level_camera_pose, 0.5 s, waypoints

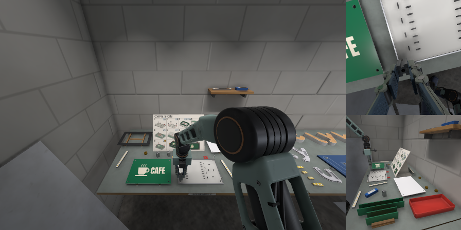R 47 635 425, 0 100 4, 100 0 0, 21. Base. Head 37 29. Camera 721, 0 49 87, 100 0 0
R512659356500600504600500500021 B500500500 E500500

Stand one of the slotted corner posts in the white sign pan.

R512665356500600504600500500000
